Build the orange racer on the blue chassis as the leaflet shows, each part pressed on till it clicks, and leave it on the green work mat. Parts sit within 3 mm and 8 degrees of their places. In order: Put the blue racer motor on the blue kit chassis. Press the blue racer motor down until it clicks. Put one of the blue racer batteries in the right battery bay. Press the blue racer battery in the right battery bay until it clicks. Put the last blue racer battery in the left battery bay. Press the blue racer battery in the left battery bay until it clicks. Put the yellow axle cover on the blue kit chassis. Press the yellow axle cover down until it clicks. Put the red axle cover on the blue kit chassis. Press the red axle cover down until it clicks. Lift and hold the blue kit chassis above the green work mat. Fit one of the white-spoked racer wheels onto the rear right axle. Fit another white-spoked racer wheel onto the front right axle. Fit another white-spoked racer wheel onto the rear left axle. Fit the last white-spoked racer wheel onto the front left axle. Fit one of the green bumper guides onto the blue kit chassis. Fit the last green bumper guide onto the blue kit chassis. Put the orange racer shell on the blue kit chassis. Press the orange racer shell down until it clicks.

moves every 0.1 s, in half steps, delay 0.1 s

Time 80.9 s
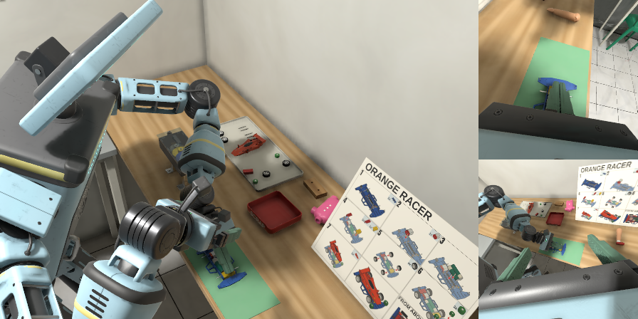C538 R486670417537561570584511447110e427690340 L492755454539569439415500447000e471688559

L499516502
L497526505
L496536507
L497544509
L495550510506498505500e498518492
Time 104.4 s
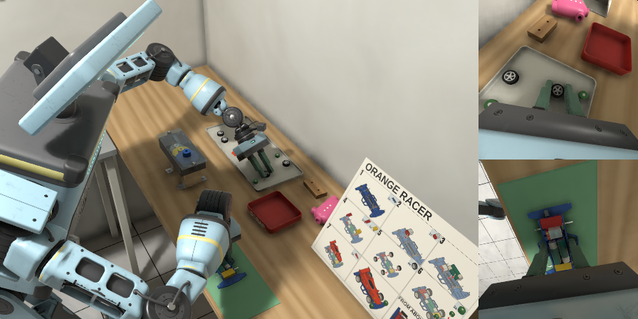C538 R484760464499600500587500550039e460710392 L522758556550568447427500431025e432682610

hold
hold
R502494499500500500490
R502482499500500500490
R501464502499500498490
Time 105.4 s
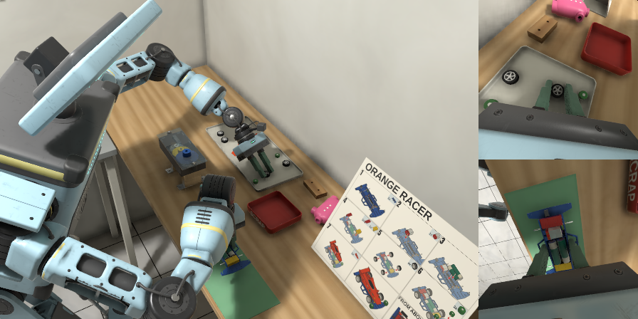C538 R489748468501600502589499546039e463705395 L522758556550568447428500431025e432682610

R576448561526560495500
R571456558528562496500
R566462554529564498500
R561466553529564500500
R559468551530564504500
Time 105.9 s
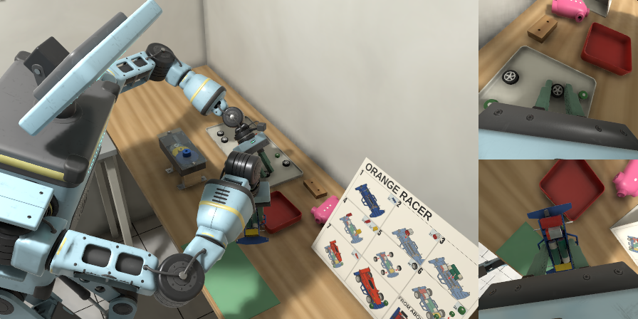C538 R510735485510597523599493485039e467701409 L522758556550568447427500431025e432682610

R556470550531562507500e497506540
R556472550534562511500
R555474551537562512500
R555474551537560514500
R555474553538558516500 L500500500500500500490
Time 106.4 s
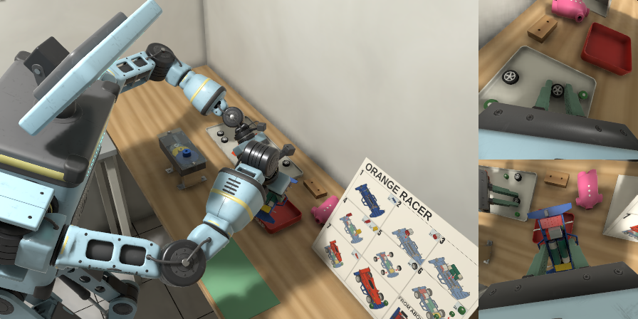C538 R523727497519589540577512437039e467701418 L522758556550568447427500431025e432682610

R554474557539556520500 L500494500500500500490
R552474558540556524500 L500484500500500500490
R546474557543554525500 L500470500
R538476558545552526500 L501458498
R521486565546550530500e490498536 L506444492497498503500e499468504
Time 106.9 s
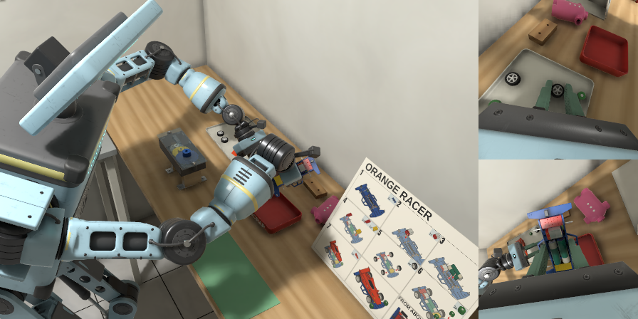C538 R538720514529575560525555420039e465698434 L522753556551568447428500431024e431679611

R498498565545548533500e489514520 L511432486489494505500e501468502
R470512540543542531500e483554484 L519412473480490510500
R447524510537532527500e472586460 L527396463473488516500
R444522487524520518500 L530388447466486520500
R454514484513510509500 L530392439459484525500
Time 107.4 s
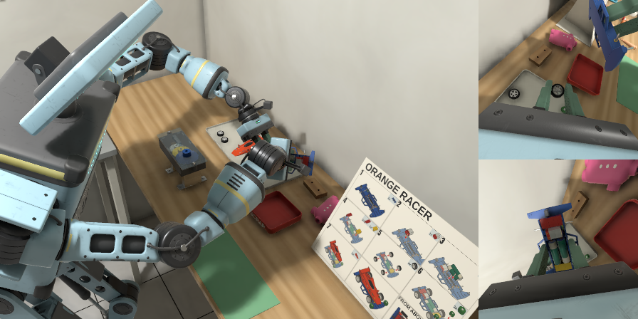C538 R534722524536560572481580443039e461708433 L526733551549564441433485427024e432672611

R472508491 L524412432458486529500
L519434430462488528500
L514462435475492520500
L510486449485496513500
L504498472
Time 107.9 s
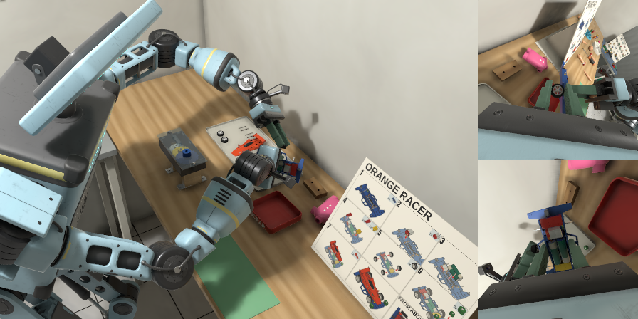C538 R527724522537557573475582449039e457715428 L532712533544553427450447432024e440669606

hold
L498502501499500498500
L500500500
hold
hold
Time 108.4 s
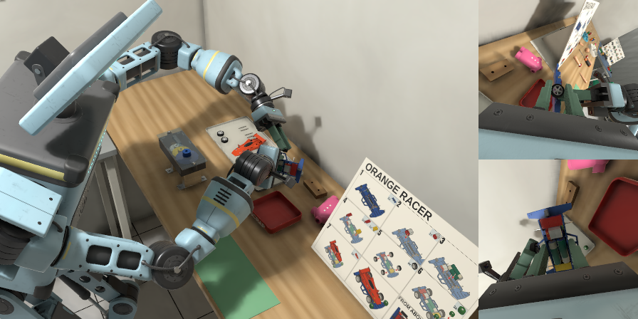C538 R527724522537557573475582448039e458715428 L533712529543551426451444433024e442669605

hold
L517494493501500504500
L535488483502500506500
L537490479
L531498478
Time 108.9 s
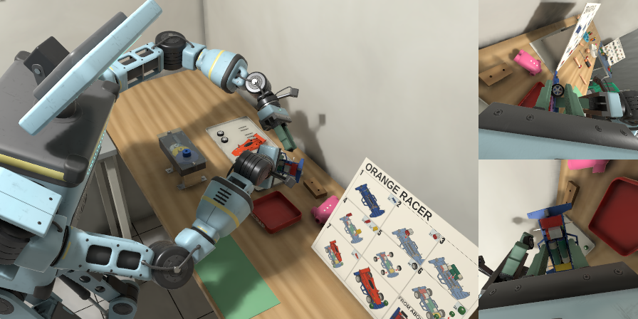C538 R527724522537557573475582448039e458715428 L538710527542553426453443433024e446668602

L518502484
L508504491500498500500
L502508493
L498510492
L496512493
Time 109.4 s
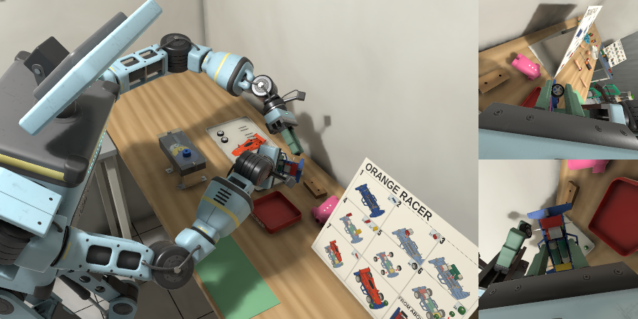C538 R527724522537557573475582448039e458715428 L541711523542553426453443432024e450669598

L496510495
L496510493
L496510493
hold
L499504498
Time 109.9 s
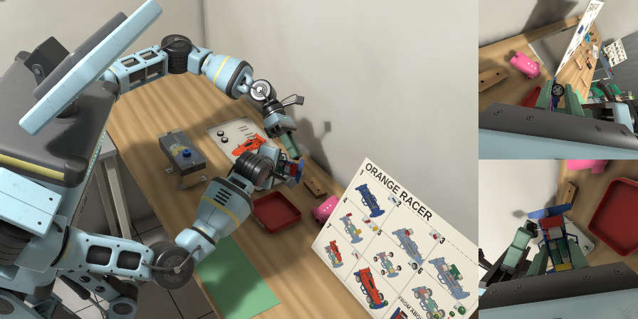C538 R527724522537557573475582448039e458715428 L540714522542553426453443432024e450670598

hold
hold
R504490505501496496500 L496510495
R507484510502494493500 L495520489
R508476514503494489500 L489526484
R509468518504494486500 L486532479e510502491
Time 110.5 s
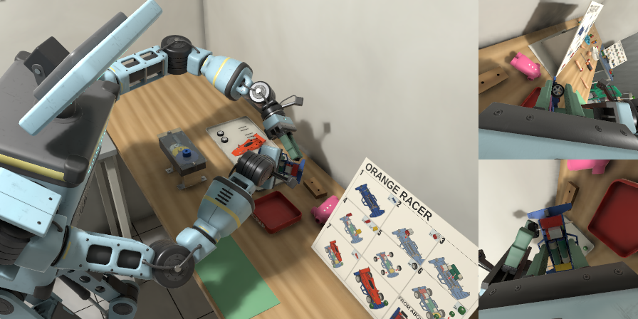C538 R528724522536558573476582448039e458715429 L541714522545551427453444432024e450670598

R508464521506492484500 L482534476
R508462521 L480534475
hold
R504462522506492486500 L478536473
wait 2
R500474513506496492500 L483518484
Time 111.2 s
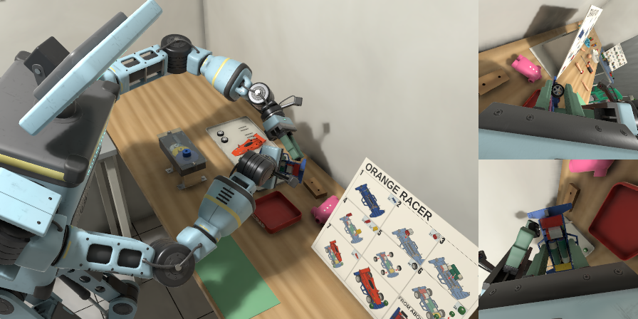C538 R529724522536558573477582447039e458714429 L541714522547550428454444431024e450670598

R493484506504498499500 L488502495
R494492500502500499500 L494494502
R497500497502502499500 L501490504501504504500
R499504496 L504490505
hold
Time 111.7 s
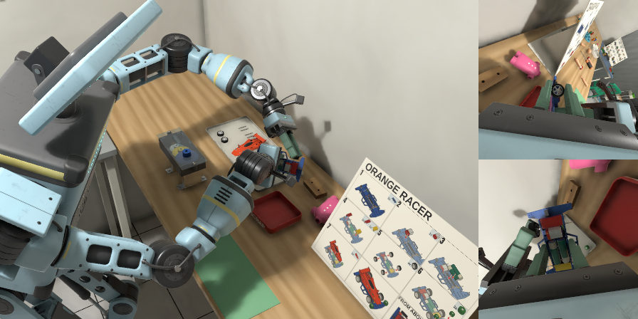C538 R528723523536557574476582449039e458715429 L540713522541553426453443432024e450669598

hold
hold
L504492505498498501510
L504494505498498501508
hold
hold
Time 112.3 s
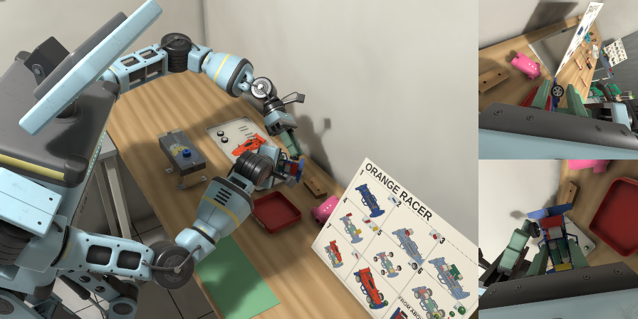C538 R527724522537557574475582449039e458715428 L540712523542553426453443432032e450668598

L501492504
L501484512
L494476529502502499500
L483474547
L468478568503504497500
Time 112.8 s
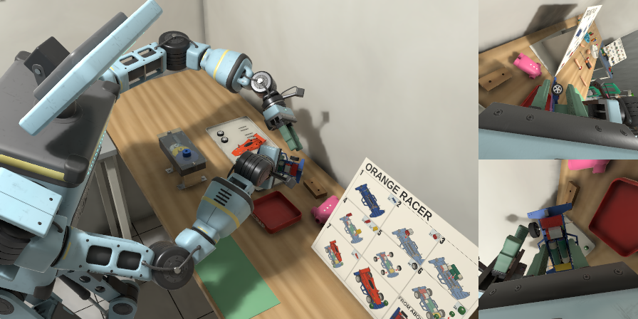C538 R528724522537557574475582449039e458715428 L540709527541554426453444432032e449667599

L451488589508508493500
L441500603512510490500
L437512604513512488500
L436524600514514485500
L435530598514516485500
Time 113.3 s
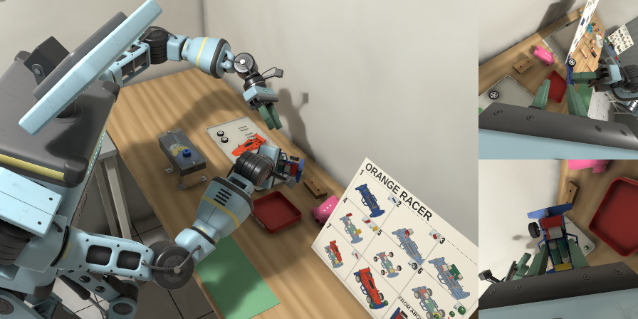C538 R527724522537557574475582449039e457715428 L525708553540557428443455432032e431668612

L435536596516518485500
L434540595518520482500
L433544593518520482500
L433548593516518485500
L435552590516518485500
